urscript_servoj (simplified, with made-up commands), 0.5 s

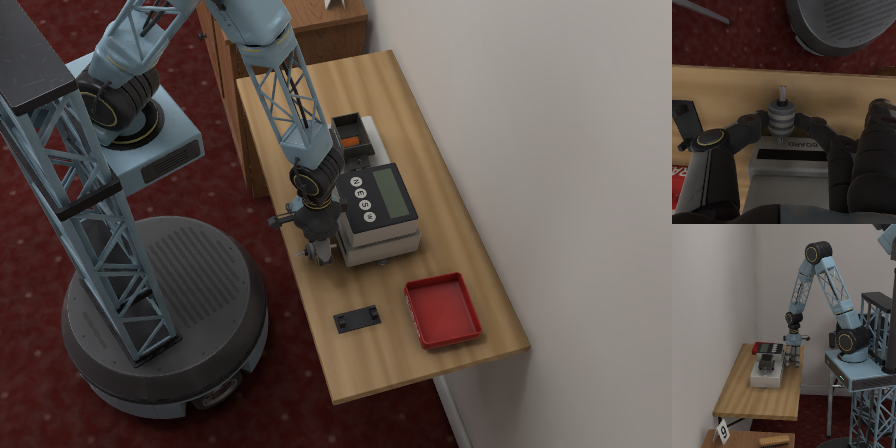R joints 61 27 -2 134 3 19 -136, 266 -411 851, 0 0 -100, 35 94 0, 29, tips 0 -31 175, 30 114 166, 0 21 177, -30 115 165. Torso joints 484. Camera -233 -1074 2230, 35 42 -84, 80 -60 3
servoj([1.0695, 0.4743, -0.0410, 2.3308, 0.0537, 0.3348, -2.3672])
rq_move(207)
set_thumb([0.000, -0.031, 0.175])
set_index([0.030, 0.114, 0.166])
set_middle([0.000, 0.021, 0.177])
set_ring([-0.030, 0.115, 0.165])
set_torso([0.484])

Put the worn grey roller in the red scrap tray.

servoj([1.1008, 0.3485, -0.0865, 2.2201, 0.0546, 0.5694, -2.4221])
rq_move(231)
set_thumb([0.000, -0.008, 0.167])
set_index([0.030, 0.108, 0.170])
set_middle([0.000, -0.011, 0.162])
set_ring([-0.030, 0.099, 0.175])
